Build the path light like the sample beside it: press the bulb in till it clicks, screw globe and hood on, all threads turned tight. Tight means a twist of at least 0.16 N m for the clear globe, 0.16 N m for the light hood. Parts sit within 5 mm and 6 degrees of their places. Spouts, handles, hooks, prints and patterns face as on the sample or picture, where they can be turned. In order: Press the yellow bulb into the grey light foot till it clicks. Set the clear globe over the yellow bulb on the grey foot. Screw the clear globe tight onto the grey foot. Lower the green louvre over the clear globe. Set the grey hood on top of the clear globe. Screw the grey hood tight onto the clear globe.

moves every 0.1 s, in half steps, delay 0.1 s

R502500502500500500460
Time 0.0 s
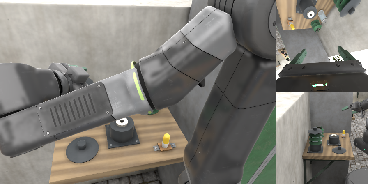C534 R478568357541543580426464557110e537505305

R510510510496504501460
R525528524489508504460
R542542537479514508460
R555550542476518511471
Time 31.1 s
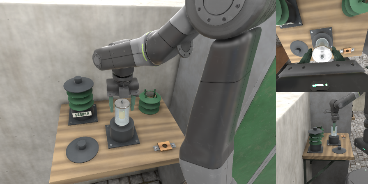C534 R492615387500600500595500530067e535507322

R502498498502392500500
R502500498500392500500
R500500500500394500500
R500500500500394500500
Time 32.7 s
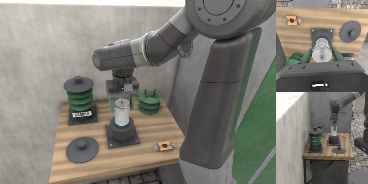C534 R492615387500600500410500457067e535507322

R502500500500498500500
hold
R500500500500500500486
hold
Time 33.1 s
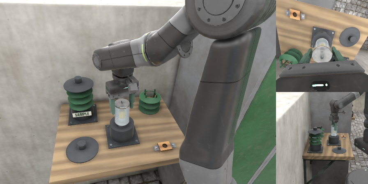C534 R492615387500600500414500448067e535507322

hold
R502498498
R502498498500508500500
R502498498500546500500
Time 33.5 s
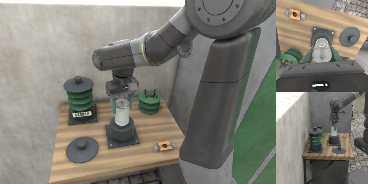C534 R492615387500600500414500449058e535507322

R502498498500586500500
R502498498500604500500
R502498498500606500500
R500498498500606502500
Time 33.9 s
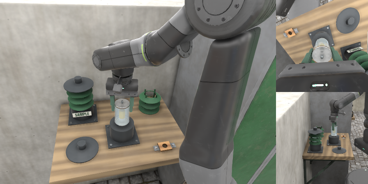C534 R492615387500600500401500511058e535507322

R500498498500608502500
R500498498500608502500
R500498498500606502500
R500498498500606502500
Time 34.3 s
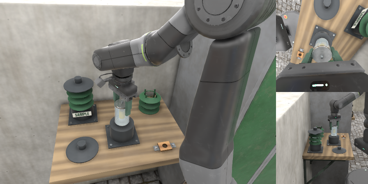C534 R492615387500600500440500580058e535507322

R500498498500608502500
R500498498500608500500
R500498498500606500500
R500498498500606500500
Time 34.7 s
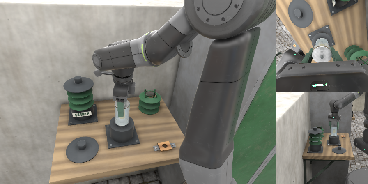C534 R492616387500600500518500598058e534507322

R500498498500608500500
R500498498500608500500
R500498498500606500500
R500498500500606500500
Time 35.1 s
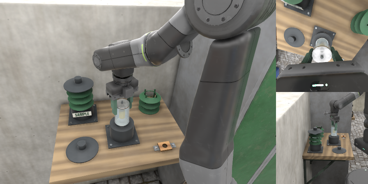C534 R492616387500600500585500553058e534507322

R500498500500608500500
R500498500500608500500
R500498500500606500500
R500498498500606500500
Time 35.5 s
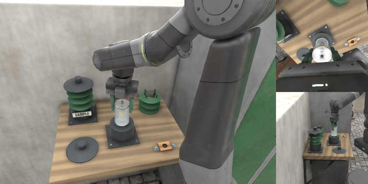C534 R492616387500600500597500474058e534507322

R502498498500608500500
R502498498500608500500
R502498498500606500500
R502498498500606500500
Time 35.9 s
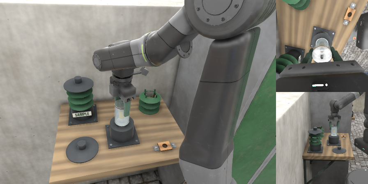C534 R492616387500600500547500412058e535507322

R502498498500608500500
R502498498500608500500
R502498498500602500500
R502500498500564500500
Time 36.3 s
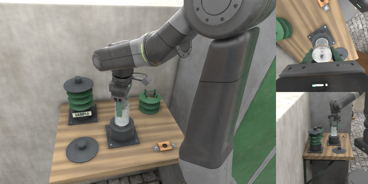C534 R492616387500600500470500405058e534507322

R502500498500524500500
R502500498500508500500
hold
hold
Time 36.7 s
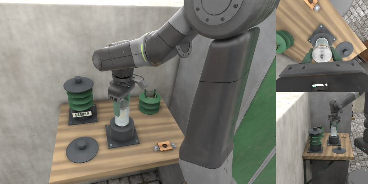C534 R492616387500600500452500412057e534507322

R502500498500502500518
hold
hold
hold
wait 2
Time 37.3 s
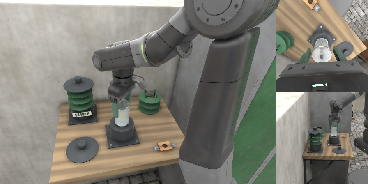C534 R492616387500600500452500412076e534507322

R502480500500500500519
R502460500502498500500
R502446502505488495500
R505442503508476490500
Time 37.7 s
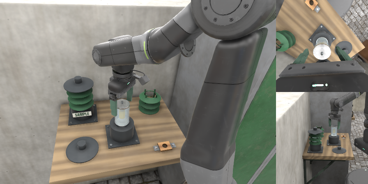C534 R492610387500600501453501412095e536506320

R511442514510470490500
R519448525512468487500
R526462538509468486500
R530476547508468488500
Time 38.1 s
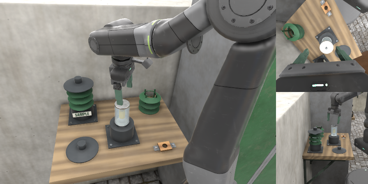C534 R495598391508599510475512404095e540505316

R535488552506468489500
R535496552506466487500
R535504552506466487500
R535508552504466487500
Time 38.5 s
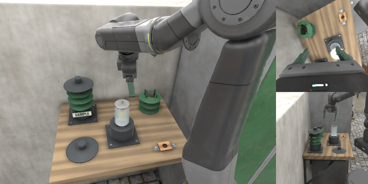C534 R503596403514598517502517401095e539506319

R534512550502466487500
R532516549502466487500
R532518549500466488500
R532520547498466488500
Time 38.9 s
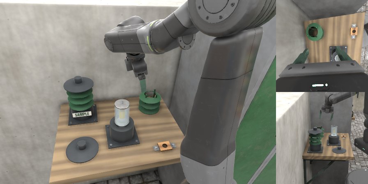C534 R510599414518596522530516406095e537507324

R532522547498466488500
R529526545498466488500
R529528543496466491500
R528532539494466491500
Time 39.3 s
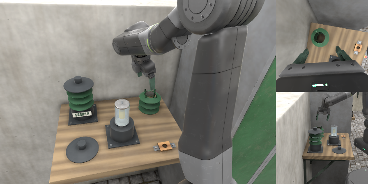C534 R517605425520595524555510417095e534509332

R526536538494466491500
R523540534496468491500
R517536523496476493500
R511528512497484495500
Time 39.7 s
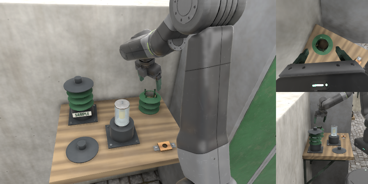C534 R522614433520595525574502433095e532512341

R505514503500492498500
R502504500
hold
hold
R502512498
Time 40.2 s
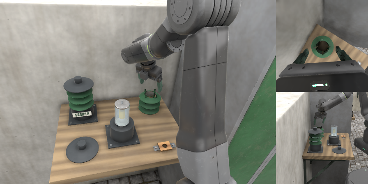C534 R523617435520595525577501437095e532513344

R502526500
R505540503
R505546505
R505538503
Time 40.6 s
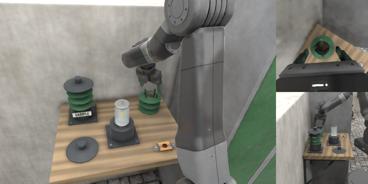C534 R524622435520595525577500436095e530514347

R502524502
R502510500
hold
hold
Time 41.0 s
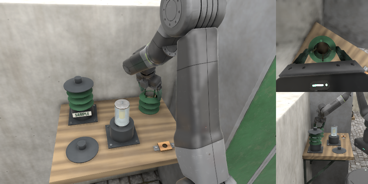C534 R524629436520595525577500436095e529516351

R500498498500500498476
hold
R500498498
hold
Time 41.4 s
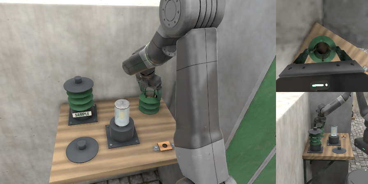C534 R524629436521594525577500436084e529516351

hold
hold
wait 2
R500480498500488500500
R497458496500474500500
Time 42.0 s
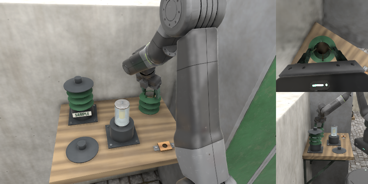C534 R524628436521594525577500436075e529516351

R492436489500466500500
R488422482500464500500
R483420475500464500500
R480424469500464500500
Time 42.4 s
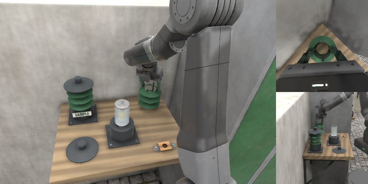C534 R523616434514595529590500457075e533511341

R477428464500464500500
R473432458500464500500
R471436455500464500500
R468438453500464502500
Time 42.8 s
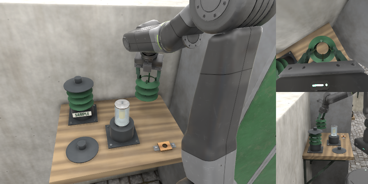C534 R517600426506595532599500484075e539507327

R468440449500462502500
R467444447500462500500
R464448444500464500500
R462452442500464500500
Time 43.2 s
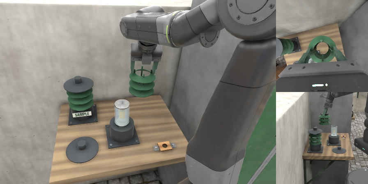C534 R510587415496594533599500513075e545505314

R461456438500464500500
R459462437500464500500
R458472433500464500500
R458484433500464500500
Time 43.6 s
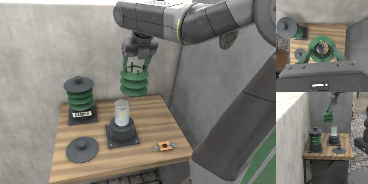C534 R501577402487594530592500540075e552504304

R462506440498462500500
R468528451498464500500
R482538471500474500500
R494532489500482502500
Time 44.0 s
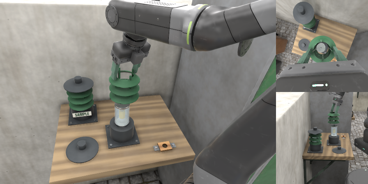C534 R493579389480595525577500564075e557505300

R499516496
R500504500
hold
R500498500
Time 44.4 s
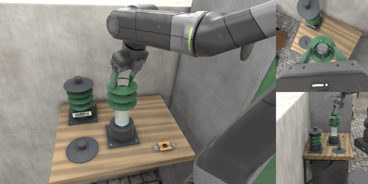C534 R492583387477594524572500570075e557505300

R502502500
R502520500
R500544502
R500566500
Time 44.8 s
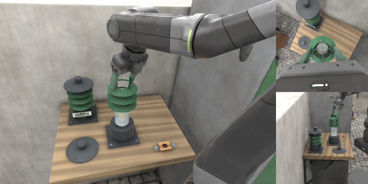C534 R492586387477594524572500570075e556505300

R500580500
R500580500
R502574500
R502556498
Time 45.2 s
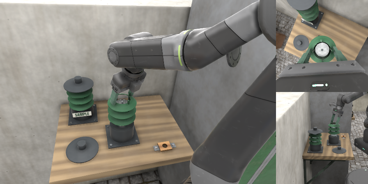C534 R492604388477594524572500570075e551504305

R502536498
R502516498
hold
hold
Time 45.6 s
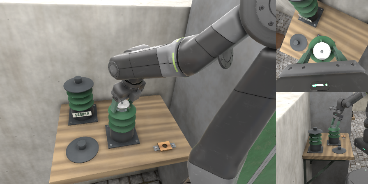C534 R492611388477594524572500570075e548504309

hold
hold
R500500500
R500500502
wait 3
R500500500500500500516
hold
hold
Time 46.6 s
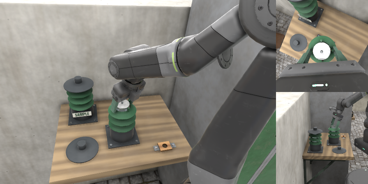C534 R492611388477594524572500570075e547504309

hold
hold
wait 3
R500480498502494498500
R497460496504488497466
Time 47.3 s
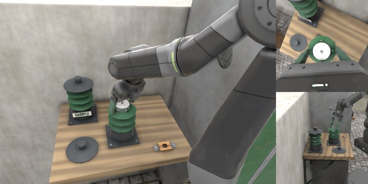C534 R492611388477594524572500570091e547504309

R484448491505480495500
R466446482504472491500
R445468470504470489500
R427500459502470489500
